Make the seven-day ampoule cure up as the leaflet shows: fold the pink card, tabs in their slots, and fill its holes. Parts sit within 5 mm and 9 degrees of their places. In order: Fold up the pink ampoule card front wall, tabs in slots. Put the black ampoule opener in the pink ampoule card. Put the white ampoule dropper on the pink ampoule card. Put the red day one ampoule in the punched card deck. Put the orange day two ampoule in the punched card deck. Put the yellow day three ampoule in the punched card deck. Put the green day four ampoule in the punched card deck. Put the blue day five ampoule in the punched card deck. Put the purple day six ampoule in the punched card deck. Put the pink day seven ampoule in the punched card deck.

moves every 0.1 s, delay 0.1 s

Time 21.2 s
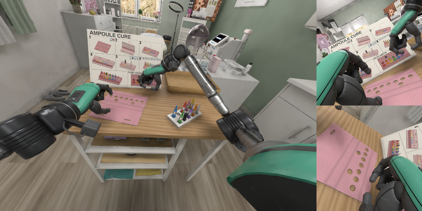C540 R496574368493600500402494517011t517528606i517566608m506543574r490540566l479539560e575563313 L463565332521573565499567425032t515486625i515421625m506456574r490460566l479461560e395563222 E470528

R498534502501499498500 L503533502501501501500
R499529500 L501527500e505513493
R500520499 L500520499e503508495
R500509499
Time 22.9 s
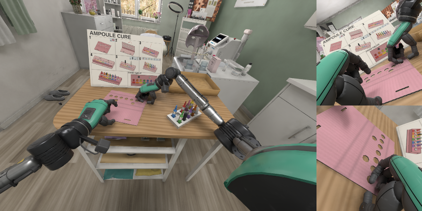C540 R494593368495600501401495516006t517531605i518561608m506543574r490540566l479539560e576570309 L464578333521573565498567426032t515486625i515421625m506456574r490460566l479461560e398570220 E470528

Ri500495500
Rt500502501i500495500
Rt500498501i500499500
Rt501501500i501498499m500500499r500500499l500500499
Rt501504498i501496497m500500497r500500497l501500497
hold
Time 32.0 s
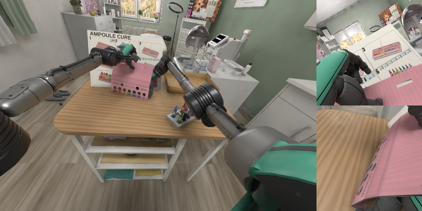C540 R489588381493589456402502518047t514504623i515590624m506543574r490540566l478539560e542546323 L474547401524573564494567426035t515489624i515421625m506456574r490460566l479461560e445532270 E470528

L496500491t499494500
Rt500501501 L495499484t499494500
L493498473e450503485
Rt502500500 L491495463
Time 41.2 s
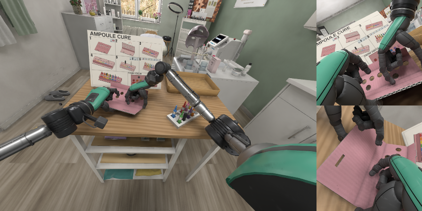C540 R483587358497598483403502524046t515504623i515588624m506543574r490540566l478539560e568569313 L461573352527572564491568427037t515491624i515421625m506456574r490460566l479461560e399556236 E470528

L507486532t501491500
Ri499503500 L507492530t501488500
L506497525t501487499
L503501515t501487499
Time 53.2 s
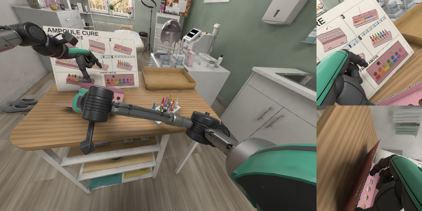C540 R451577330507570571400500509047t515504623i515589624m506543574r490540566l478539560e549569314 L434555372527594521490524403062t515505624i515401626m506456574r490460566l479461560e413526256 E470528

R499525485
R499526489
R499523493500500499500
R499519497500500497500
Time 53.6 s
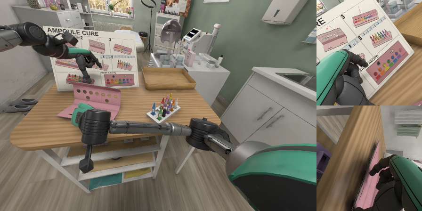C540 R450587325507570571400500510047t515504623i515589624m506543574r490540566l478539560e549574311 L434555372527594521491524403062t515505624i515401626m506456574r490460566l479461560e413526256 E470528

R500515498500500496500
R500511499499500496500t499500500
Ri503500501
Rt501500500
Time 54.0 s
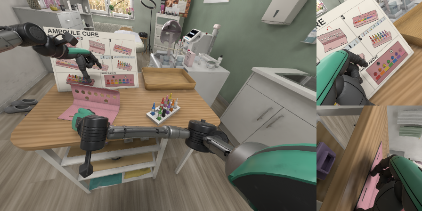C540 R450589325508569572400502510047t512504623i512589623m506543574r490540566l478539560e548574311 L434555372526594521491524404062t515505624i515401626m506456574r490460566l479461560e412526256 E470528

Ri504500501
Rt502500500i505500501
Rt503500500
Ri506500501 L498500502
L498501503
Rt504500500i507500501
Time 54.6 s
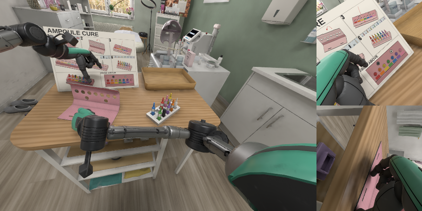C540 R450589325508569572400502510047t512504623i512589623m506543574r490540566l478539560e548574311 L434555373526594521491524403062t515505624i515401626m506456574r490460566l479461560e413526257 E470528

hold
Rt505501500i508500502
Ri508500502 L498500501
Ri509500501 L499501497
L500504489
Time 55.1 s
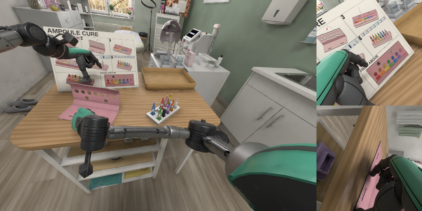C540 R449588325508569572400501509047t513504623i513589624m506543574r490540566l478539560e548574311 L434555372526594521491524403062t515505624i515401626m506456574r490460566l479461560e412526256 E470528

Rt503500500i509500501 L499506481
Rt502500500 L497506477
Ri509500501 L497505476499500500500
Rt501501500 L497508475498500500500t500501500e480495479
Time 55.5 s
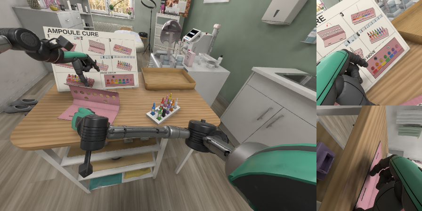C540 R450588325508569572400501510047t514504623i514589624m506543574r490540566l478539560e548574311 L434557364526594521491524403061t515504624i515401626m506456574r490460566l479461560e403526248 E470528

Rt500501500 L497510476497500500500t500502500
Ri509500501 L496512477496500500500
Rt499500500 L497515480494500500500
L497517483492500500500
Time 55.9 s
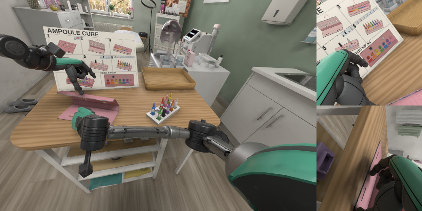C540 R450588325508569572401501510046t513505623i514589624m506543574r490540566l478539560e548574311 L433561354525595517491519402062t515506624i515401626m506456574r490460566l479461560e397525241 E470528

Rt500500501 L497518486491500500500
Rt502499500i510500501 L498518489491500501500
L498518492491500501500
Rt500499500 L498517494491500501500
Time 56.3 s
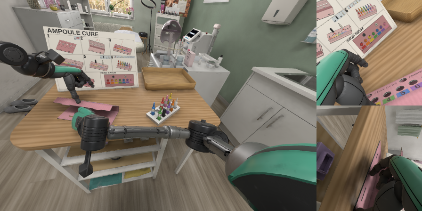C540 R450588325508568572401501510047t514504623i515589624m506543574r490540566l478539560e548574311 L432568348524597504491507401062t515506624i515401626m506456574r490460566l479461560e397525240 E470528

Rt501500500i509501501 L498516495491500501500
Rt500500501 L498515496491500501500
Rt501500500 L499514498491500501500
L499511500491500501500e509499510
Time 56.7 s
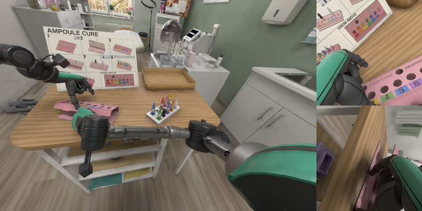C540 R450588325508568572401501510047t513504624i515589624m506543574r490540566l478539560e548574311 L432574345523597492491493401063t515507624i515401626m506456574r490460566l479461560e399526244 E470528

L499508501491500501500e511497512
L499506502491500501500e512497513
L499506502491500501500t499498501e513499513
L498506502491500501500e513501512
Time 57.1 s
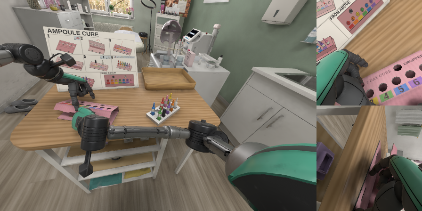C540 R450588325508568573401501510047t514504623i515589624m506543574r490540566l478539560e548574311 L432576345522595479491480402064t515508624i515401626m506456574r490460566l479461560e404525249 E470528

L499505503491500501500e515501512
L499506503491500501500t499497500e517501514
L499505502492500501500
L499505502493500501500t499496500
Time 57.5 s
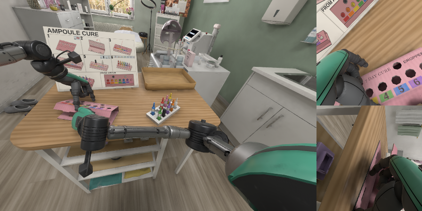C540 R450588325508568572401501510047t514504623i515589624m506543574r490540566l478539560e548574311 L432578345521592467491468406064t515508624i515401626m506456574r490460566l479461560e411526255 E470528

L499505502495500500500
L499503502497500500500t499496501
L498502501t499495501
Lt499494501
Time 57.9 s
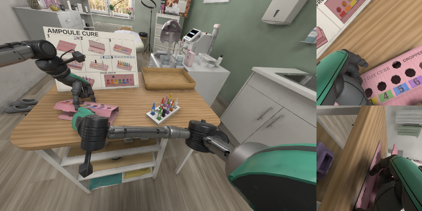C540 R450588325508568572401501510047t514504623i515589624m506543574r490540566l478539560e548574311 L432578345521590462491463408063t515507624i515401626m506456574r490460566l479461560e414526257 E470528

Rt501501499
Rt500501499 L499502502502500500500
L499503501503500499500t499495501
L498504501505500499500
Rt501499501 L498505501506500499500t499494502
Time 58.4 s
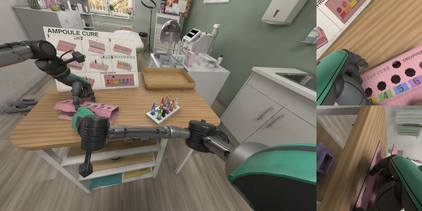C540 R449588325508568572401501510046t514505622i515589624m506543574r490540566l478539560e548574311 L432579345521591464491465407063t515507624i515401626m506456574r490460566l479461560e412526256 E470528

L499504500506500499500
Rt500499501 L499504500505500499500
L499503501504500499500t499493501
hold
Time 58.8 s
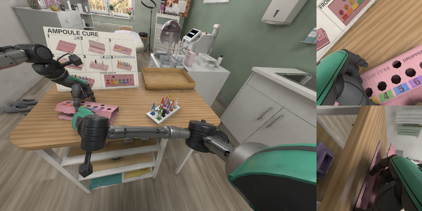C540 R450588325508568572401501510047t514504623i515589624m506543574r490540566l478539560e548574311 L432580344521593470491471405063t515507625i515401626m506456574r490460566l479461560e408527253 E470528

Rt501500500 Lt499493501
hold
Lt500498501i501505500
Lt500499500i500511500
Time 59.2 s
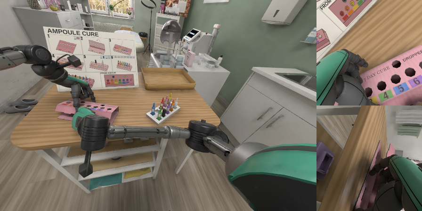C540 R450588325508568572401501510047t514504623i515589624m506543574r490540566l478539560e548574311 L432580345522593471491472404062t515506624i515401626m506456574r490460566l479461560e407527252 E470528

Lt500499500i500511500
Rt500501500 Lt500501500i500510500
Lt500498501i500499500
Lt500491502i500502500m500500499r500500499l500500499
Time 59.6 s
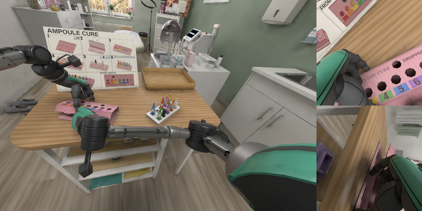C540 R450588325508568572401501510047t514504623i515589624m506543574r490540566l478539560e548574311 L432580345522593471491473404059t515509624i515415626m506456574r490460566l479461560e407527252 E470528

Rt501500500 Lt500489502i501503500m500500497r500500498l500500498
L499502501r500500497l500500498
Li500502500m500500497l501499498
Rt499500500 Lr500499498
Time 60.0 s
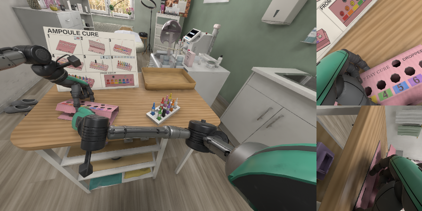C540 R450588325508568572401501510047t514504623i515589624m506543574r490540566l478539560e548574311 L432580344522593471491473404056t516506625i516415626m506456572r490460564l478461558e407527252 E470528

Ll500500499
Rt501500500 Li500503500m500500499l500500499
Lr500500499
hold
Rt499500500
hold
Rt502500500
Rt502500500
hold
Rt500499500
Lt499491501i500504500
Lt500487501i501507500m500500499r500500499l500500499
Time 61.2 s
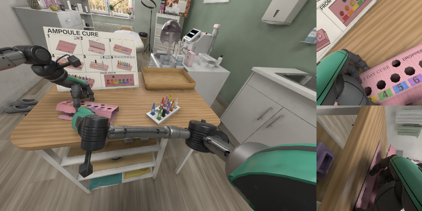C540 R450588325508568572401501510047t514504623i515589624m506543574r490540566l478539560e548574311 L432580344522593471491473404055t515506624i515415626m506456570r490459562l479460556e407527252 E470528

Rt502500500 Lt500486502i501509500
Ri509501501 Lt500485501i501511499
Rt500501500 Lt500484501i501512499m500500499
Lt500483501i501513499
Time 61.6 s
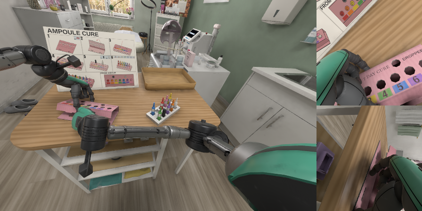C540 R450588325508568572401501510047t514504623i515589624m506543574r490540566l478539560e548574311 L432580344522593471491473404052t516503624i516416625m506456569r490459561l478460555e407527252 E470528

Lt500483501i501514499r500499499
Rt502500500 Lt500482501i501515499m500500499l500499499
Lt500482501i501517498
Rt500499500 Lt500481501i501518498r500500499
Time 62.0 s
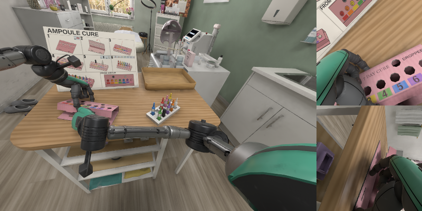C540 R450588325508568572401501510047t514505623i515589624m506543574r490540566l478539560e548574311 L432580345522593471491473404051t515502624i515416625m506456567r490458560l478459554e407527252 E470528

Lt500478500i501521497m500500499
Lt501476500i502522497l501500499
Rt501500500
Lt501476500i502524497m500499499r499499499
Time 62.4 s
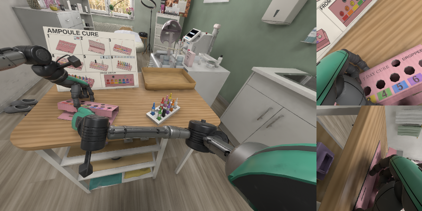C540 R450588325508568572401501510047t514504623i515589624m506543574r490540566l478539560e548574311 L432580345522593471491473404048t515499625i515417625m506456567r490459559l479459554e407527252 E470528

Rt499501500 Lt501475500i502526496r499499498l500500499
L499502501
Rt501500500 Lt501474499i502528495m500500499
L499502500t501473499i502529495m500500498
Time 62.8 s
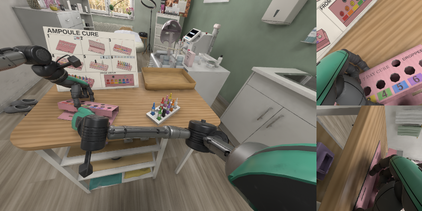C540 R449588325508569572401501510047t513505623i515589624m506543574r490540566l478539560e548574311 L432580345522593472491473404047t515498625i515418625m506455566r490458558l478459553e407527252 E470528

Lt502472498i503530494r500499499l500499499
Rt499500500 Lt502471498i504531494
Lt502470498i504532493m500500499r500499499
Rt501500500i508502501
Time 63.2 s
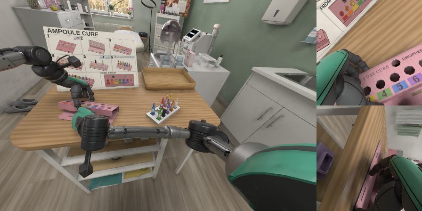C540 R449588325508569572401501510047t513504623i515589624m506543574r490540566l478539560e548574311 L432580345522593472491473404046t516497625i515418625m506455564r490457557l478458552e407527252 E470528

Rt502500500 Lt501474499i502528495r500500499l500500499
Lt501476499i502526496
Rt501500500 Lt501477499i502525496
Lt501478499i502524496
Lt501479500i502523497
Lt501480500
Li502522497
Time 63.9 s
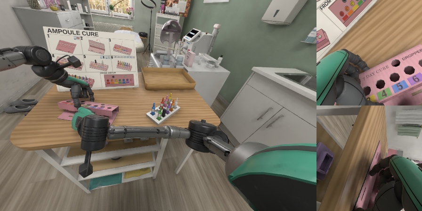C540 R450588325508569572400501510047t514504623i515589624m506543574r490540566l478539560e548574311 L432580345522593472491473404046t515497625i515417625m506455563r490457556l478458551e407527252 E470528

L498502500501500500500t501484500i502519498
L499502498503500500500t501487500i502516498
L498502497504500499500t500489501i501514499
L498502497504500499500t500490501i501513499
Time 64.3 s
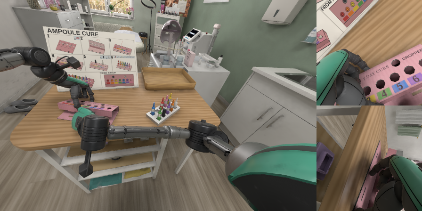C540 R450588325508569572400501510047t514504623i515589624m506543574r490540566l478539560e548574311 L432580344522594475491476403048t516498625i515416625m506455563r490457556l478458551e405527250 E470528

L499502497504500499500t500491500i501513499
L499502497504500499500i500512499
L499503496505500499500t500490501
L499503496505500499500t501491501i501512500
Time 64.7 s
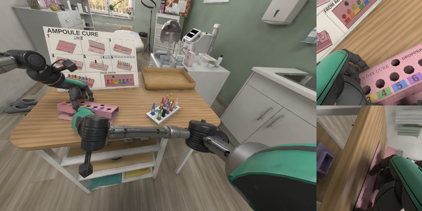C540 R449588325508569572400501510047t514504623i515589624m506543574r490540566l478539560e548574311 L432580343523596481491483402050t515500624i514415625m506455563r490457556l478458551e401528246 E470528

Rt499500500 L498503496505500499500
Ri509502500 L499503496504500499500t501491501
L499503496504500499500i501513500e493497492
Rt501500500 L499504496504500499500t500492501e493498491
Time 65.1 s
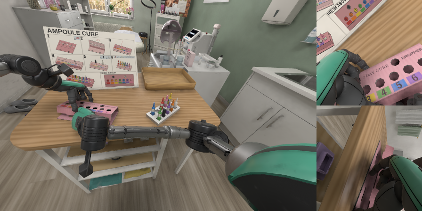C540 R450588325508569572401501510047t513504623i515589624m506543574r490540566l478539560e548574311 L432581342523596488491489401051t515500625i515413625m506455563r490457556l478458551e398528242 E470528

Rt502500500 L499504496504500500500
L499504496504500500500
Rt501500500 L499504497503500499500
hold
